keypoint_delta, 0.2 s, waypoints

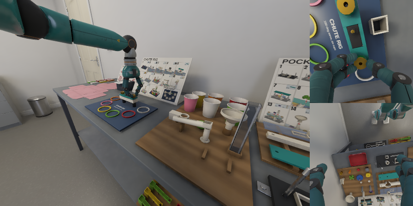R 358 -101 -207, 0 100 0, -70 0 72, 126, tips 0 -75 146, 12 74 147, -12 74 147. L -116 183 531, 1 100 0, 81 -1 59, 15, tips 0 17 145, 12 -16 146, -12 -15 146. Base. Head 46 24. Camera 269, 0 41 91, 100 0 0

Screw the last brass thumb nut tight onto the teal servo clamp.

R500500499500501502500500502i500500500m500500500 L500500498492500482508500518t500490496i500507498m500507498 B500500500 E498500
